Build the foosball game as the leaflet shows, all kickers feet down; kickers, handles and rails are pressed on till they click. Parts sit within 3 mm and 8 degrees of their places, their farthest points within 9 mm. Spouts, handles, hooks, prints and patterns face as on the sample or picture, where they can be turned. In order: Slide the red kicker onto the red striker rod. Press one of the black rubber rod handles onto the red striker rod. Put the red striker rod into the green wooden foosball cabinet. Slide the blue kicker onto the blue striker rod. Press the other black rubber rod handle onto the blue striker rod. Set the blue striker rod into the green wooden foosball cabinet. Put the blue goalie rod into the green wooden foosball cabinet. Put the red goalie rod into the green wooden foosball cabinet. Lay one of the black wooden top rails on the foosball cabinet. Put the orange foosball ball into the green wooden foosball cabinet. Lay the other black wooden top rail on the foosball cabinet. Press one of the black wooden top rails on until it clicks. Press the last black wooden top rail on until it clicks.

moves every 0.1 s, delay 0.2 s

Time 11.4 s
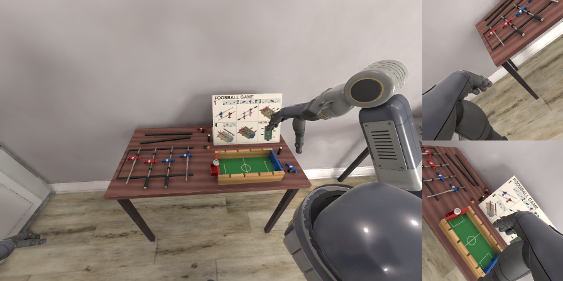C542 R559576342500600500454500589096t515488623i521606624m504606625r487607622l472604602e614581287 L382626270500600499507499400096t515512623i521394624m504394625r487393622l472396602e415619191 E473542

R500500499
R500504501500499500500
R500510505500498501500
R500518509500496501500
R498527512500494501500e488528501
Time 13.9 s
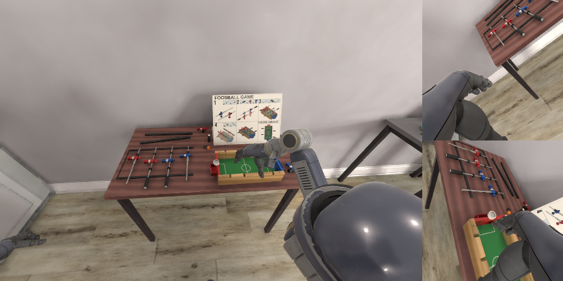C542 R542626352500600499423500564096t515488623i521606624m504606625r487607622l472604602e588619280 L383626269500600499507499400096t515512623i521394624m504394625r487393622l472396602e415619191 E473542

hold
E507503
E530512
E560524
E584534
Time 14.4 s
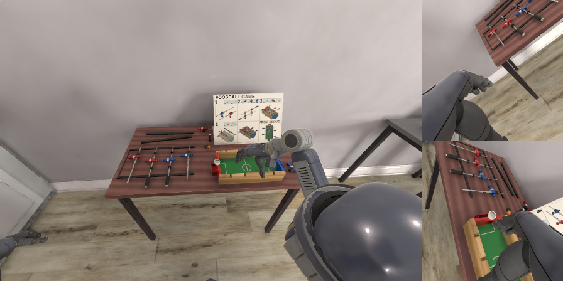C542 R545626351500600499424500565096t515488623i521606624m504606625r487607622l472604602e589619279 L383625272500600499506499400096t515512623i521394624m504394625r487393622l472396602e414619192 E474542

E590537
E574531
hold
hold
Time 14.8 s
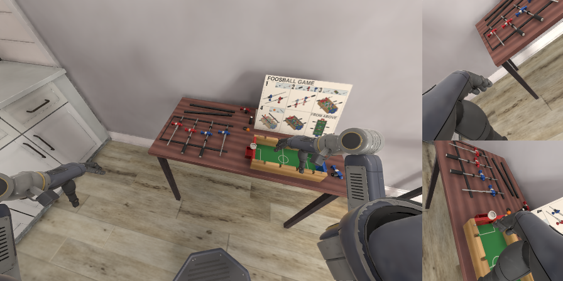C550 R583623333500600499450500587096t515488623i521606624m504606625r487607622l472604602e601616250 L404623312500600500472499404096t515512623i521394624m504394625r487393622l472396602e407616227 E494550

hold
hold
hold
hold
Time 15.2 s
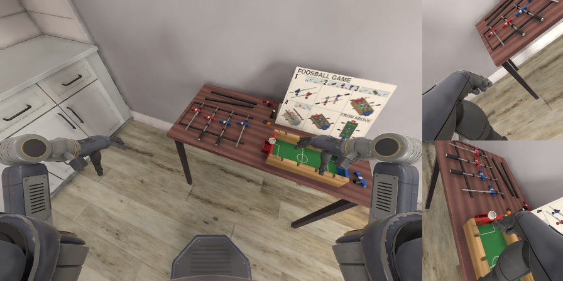C553 R594622325500600499460500592096t515488623i521606624m504606625r487607622l472604602e602615240 L414622323500600500462499408096t515512623i521394624m504394625r487393622l472396602e407615238 E500553

hold
B501500500
B507499500
B516498499
B525497499
B533496499
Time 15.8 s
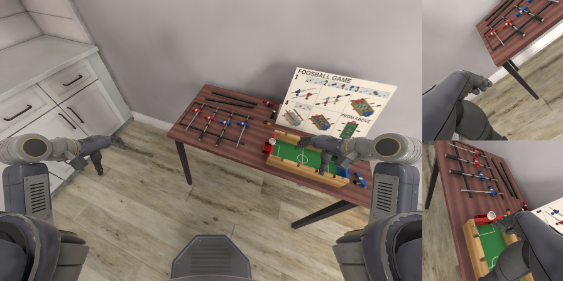C552 R594622326500600500460500592096t515488623i521606624m504606625r487607622l472604602e602615241 L414622324500600500462500408096t515512623i521394624m504394625r487393622l472396602e407615239 E500553

B541494499
B547493498
B552493498
R501500500 B555493498
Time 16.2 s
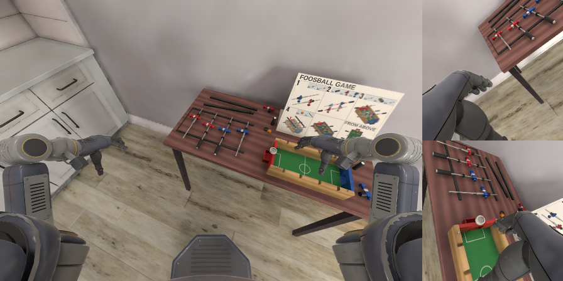C552 R594622325500600500460500592096t515488623i521606624m504606625r487607622l472604602e602615238 L414622323500600500462500408096t515512623i521394624m504394625r487393622l472396602e407615236 E500553

B558493498
B559493498
B559492498
B557492498
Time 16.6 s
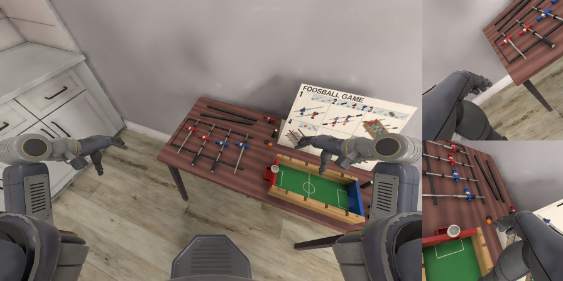C553 R594622325500600499460500592096t515488623i521606624m504606625r487607622l472604602e602615237 L414622323500600500462499408096t515512623i521394624m504394625r487393622l472396602e407615235 E500553

B554493498
B549494498
B543494498
B537495499
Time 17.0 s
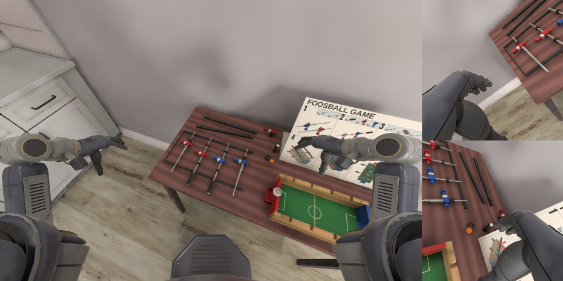C553 R594622325500600499460501592096t515488623i521606624m504606625r487607622l472604602e602615237 L414622323499600499462499408096t515512623i521394624m504394625r487393622l472396602e407615235 E500553

B529496499
B521498499
B512499499
hold
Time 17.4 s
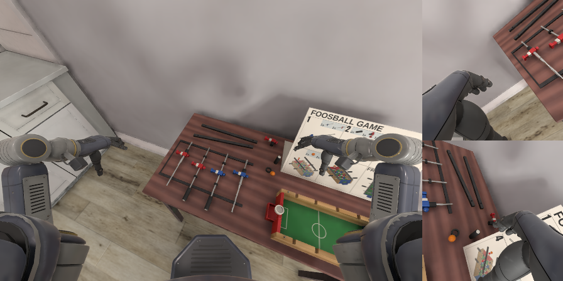C553 R594622324500600499460501592096t515488623i521606624m504606625r487607622l472604602e602615238 L414622322500600499462499408096t515512623i521394624m504394625r487393622l472396602e407615236 E500553

hold
hold
hold
hold
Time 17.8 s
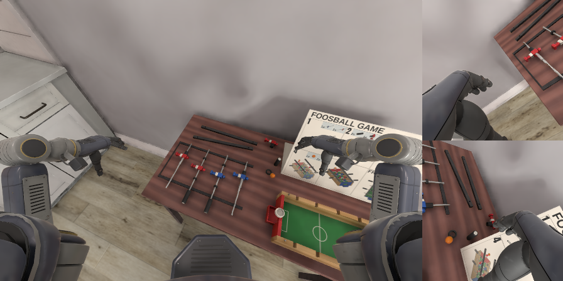C553 R594622325500600500460500592096t515488623i521606624m504606625r487607622l472604602e602615240 L414622323500600500462500408096t515512623i521394624m504394625r487393622l472396602e408615238 E500553

hold
hold
hold
R500499498 L500499498
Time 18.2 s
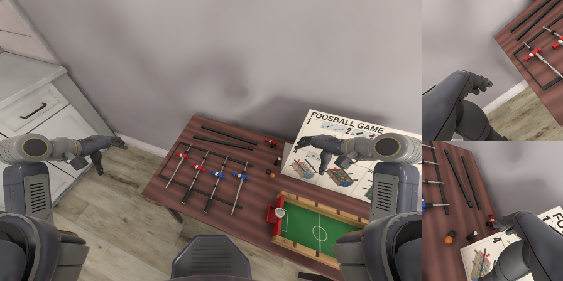C553 R594622325500600499460500592096t515488623i521606624m504606625r487607622l472604602e602615240 L414622323500600499462499408096t515512623i521394624m504394625r487393622l472396602e407615238 E500553

Ri499500500m500496500
Ri497500500m500476497r500484501l500495502
Ri496500500m501449480r500456492l502471507
Ri495500500m502445456r502438465l506442491
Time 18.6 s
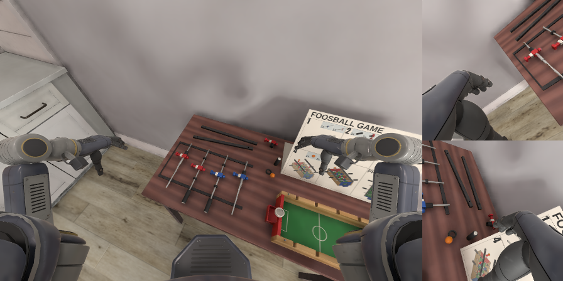C553 R594622325500600499460500592096t515488623i521606624m504604625r487606622l472604602e602615241 L414622323500600500462499408096t515512623i521394624m504394625r487393622l472396602e407615238 E500553

Rm502465456r503451448l507441464
Rm501487472r503477457l505466455
Rr501496479l501493467
Rm500499495l500501486
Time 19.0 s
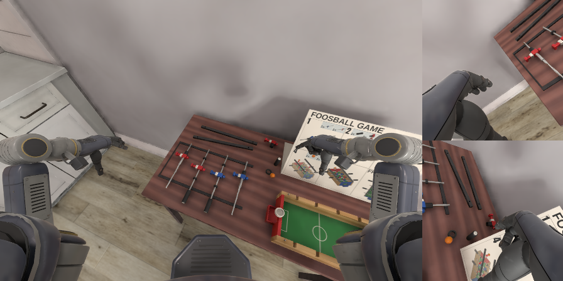C553 R594622325500600499460500592072t515488623i515605624m506545582r490540581l479540584e602615240 L414622323500600500462499408096t515512623i521394624m504394625r487393622l472396602e407615238 E500553

Rr500501496l501500495
Rl500499497
Rr500500498
Rr500500499l500500499 Li501500500r500508501l500501501
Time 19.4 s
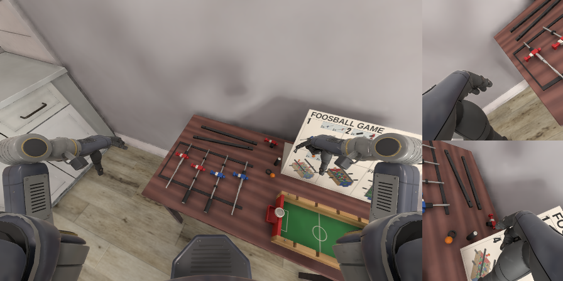C553 R594622325500600499460500592072t515488623i515605624m506544575r490540568l479539561e602615240 L414622323500600500462499408096t515512623i521394624m504394625r487393622l472396602e407615238 E500553

Li502500500m501500500r500538496l502520507
Lm502500500r502563471l505552499
Li502500500r502555450l507563471
Lr502528451l505543452
Lr501505472l502514460
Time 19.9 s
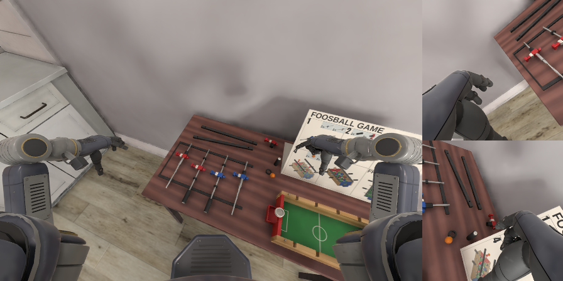C553 R594622325500600499460500592072t515488623i515605624m506544574r490540567l479539559e602615240 L414622323500600500462499408096t515512623i523395624m505394625r487432616l474419609e407615238 E500553

Ll501500484
Lr500499497l501500498
Lr500500498l501500498
Ll500500498
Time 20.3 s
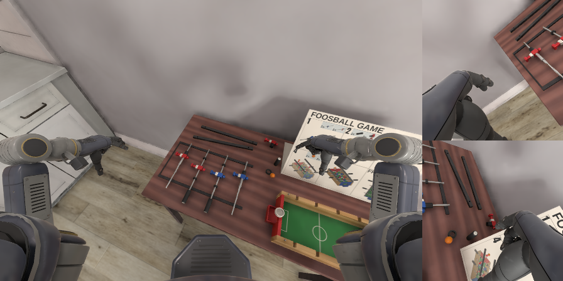C553 R594622325500600499460500592072t515488623i515605624m506544574r490540567l479539559e602615240 L414622323500600500462499408096t515512623i524395624m506394625r490460568l478461562e407615238 E500553

hold
Ll500500499
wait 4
R499500500500502500500t500505502i500489502 L501501500t500495501i500509501m500506500
R498501501501505501500t500512502i500483502 L503502501t500488501i500515501m500512500
R497502503502508501500t500511501i500484501 L506504503500500501500i500514500m500512500
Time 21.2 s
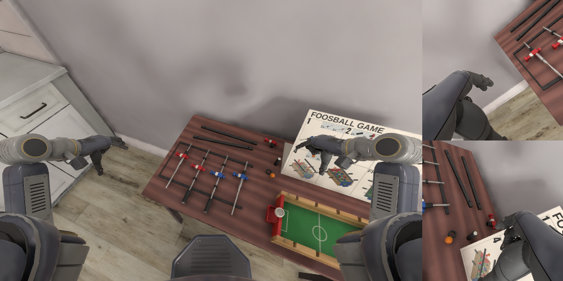C553 R594622325500600499461500592072t515488623i515605624m506544574r490540567l479539559e602615240 L414622323500600500462499408096t515512623i524395624m506394625r490460566l479462560e407615238 E500553

R496503505502512501500t500512500i500489500 L509506505501500502500t500487500i500511500m500512500
R495504507502515502500t500509500i500489500 L511508506501500502500t500487500i500512500m500512500
R493505508502516502500t500511500i500488500 L512508507501500502500t500486500i500513500m500512500
R492506509502517502500t500511500i500489500 L513509507501500502500t500487500i500512500m500512500
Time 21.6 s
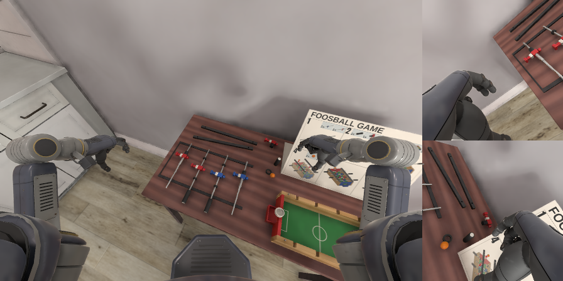C553 R592623327498600502475498597048t515502625i515586626m506544574r490540567l479539559e599617240 L417624325498600500462499408072t515498624i524412625m506409625r490460566l479462560e409616239 E500553

R492506509503518502500t500510500i500488500 L513509507501500502500t500489500i500512500m500512500
R492507509503518502500t500510500i500494500 L513509507501500502500t500490500i500507500m500512500
R491507510503518502500t500509500i500495500 L513509507501499502500t500491500i500505500m500510500
R491507510503518502500t500510500e483507503 L512509508t500496500i500503500m500505500
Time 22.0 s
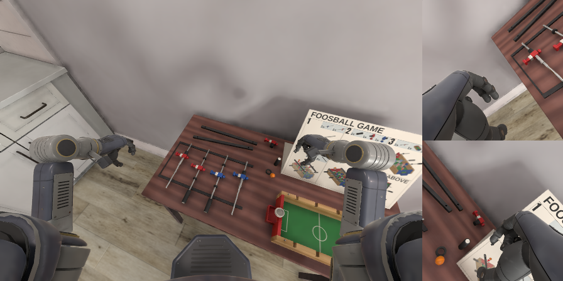C553 R589626332495600506501494600028t515514625i515572626m506544574r490540567l479539559e590622241 L422628329495600501462499408041t515482624i524428625m506424625r490460566l479462560e412618241 E500553

R491508510503517502500t501506499i501490498m500500499r500500499 L513509508501500502500t500497500m501503500
R491508510503517502500t500502500i500499500m500499500 L513509507502500502500t500501500i500501500
R491508510502517502500t500506499i500494499 L513508507502500502500t500494499i499503499m500504499r500500499l500499498
R491509510502518502500t499501500i499504501m500500501 L512508507501500502500t500498500i500501500m500501500r500500501l500499499
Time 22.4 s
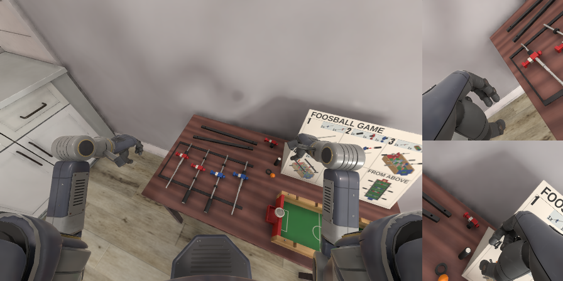C553 R585630337494599512528490595015t516524624i516565625m506544574r490540566l479539559e582626242 L428633333492600502463499407029t515476624i524432625m506432625r490460566l479462560e414620242 E500553

R491510511503518502500 L513509507501500502500t500495499i500503499m500502499r500499500
R491510511503518502500 L513509507501500502500t500501500i500499500m500499500r500500501
R492510511502518502500 L513509507501500502500
R493511511502518502500 L513509508501500502500i500498501e502500504
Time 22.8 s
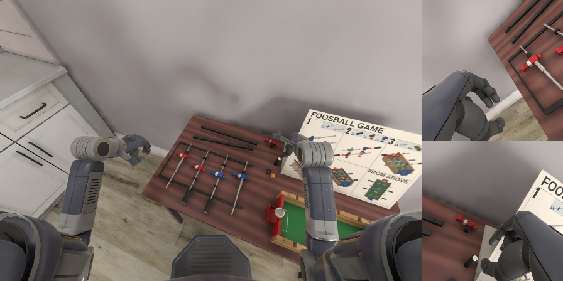C553 R581634342495598517553488584014t515526624i515568626m506543575r490540566l479539559e576628244 L433637336489599504463499407023t515472624i524434625m506434625r490460566l478461559e417621244 E500553

R494510511503518502500 L513509508501500502500e501500504
R494510511503518502500 L512509507501500502500e503501505
R493510512503518502500 L512509507e504502505
R495510512503518502500 L513509507501499502500e503502506
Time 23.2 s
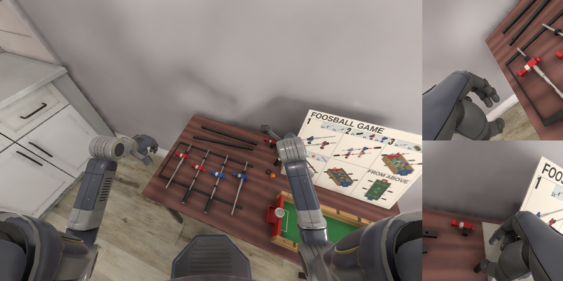C553 R577639348497598521574488566015t515526624i515568626m506544575r490540566l479539559e576627249 L439641340486599505463499407026t515474624i524432626m506433625r490460566l478461559e419622246 E500553

R496511512502517502500 L513508507502499502500
R497511512502517503500 L513508507502500502500
R497510512503518503500 L512509508501500502500
R498510511503518502500 L512509507501500502500
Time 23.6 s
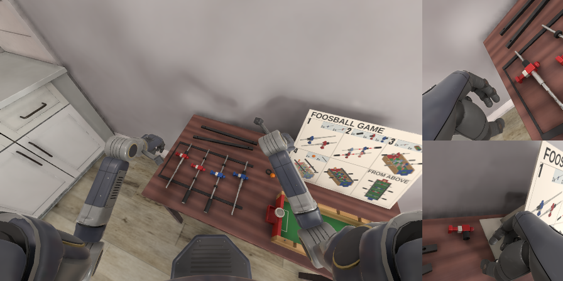C553 R575644354500597525589489543015t515526624i515568626m506544575r490540566l479539559e579625259 L444645344483598506464500407026t515474624i524432626m506433625r490460566l478461559e420623248 E500553

R499510511503518502500 L512509507501500502500
R501510512503518502500 L513509507501500502500
R502510512502517502500e498489526 L513508507
R504510512502517502500 L513508507501500502500
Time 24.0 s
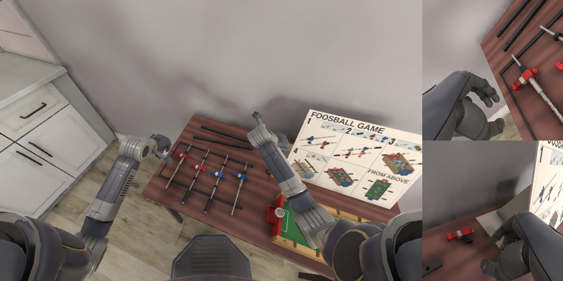C553 R575648359505596529598490516015t515526624i515568626m506544575r490540566l479539559e579622270 L450649348480598507464499407026t515474624i524432626m506433625r490460566l478461559e422623251 E500553

R506510512503518502500 L512509508502500502500
R507510512503518502500 L513509508502500502500
R508510512502517503500 L513509507
R510510512502517503500 L513509507501500502500
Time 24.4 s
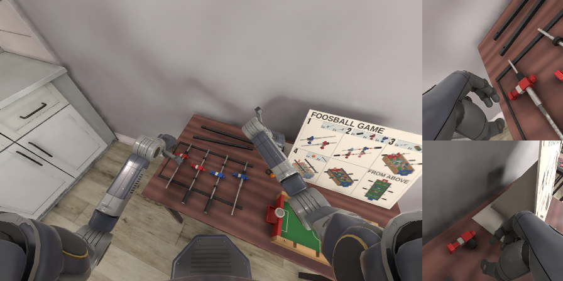C553 R577653365510595530599493489015t515526624i515568626m506544575r490540566l479539559e576618280 L455654352477597509464500407026t515474624i524432626m506433625r490460566l478461559e423623255 E500553

R512509511503517502500 L512508507
R512508510502515502500 L511507506501500502500
R511506508502513502500 L509506505
R508504505502510501500 L507505503501500501500
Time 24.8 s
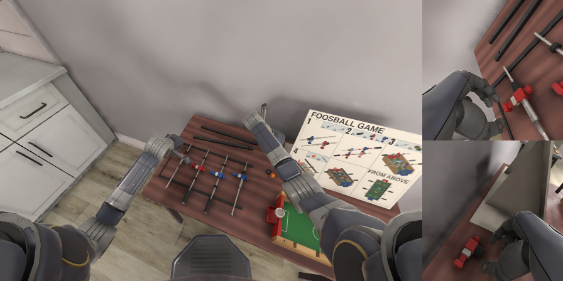C553 R582658371514594530593498463015t515526624i515568626m506544575r490540566l479539559e572612290 L460658355474596510464500407026t515474624i524432626m506433625r490460566l478461559e424622260 E500553

R505502502501506500500 L504502501
R503500500 L502501500
hold
hold
